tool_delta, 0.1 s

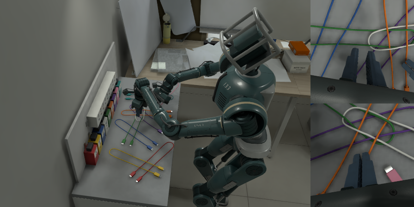R 4 1154 1289, -53 75 -41, -60 1 80, 3. L -71 1092 1186, -10 99 5, 43 -1 90, 15. Base. Camera 1175, 1 65 76, 100 -2 0

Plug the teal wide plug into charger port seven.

R500500500500500500504 L506517530500499501500 B500500500
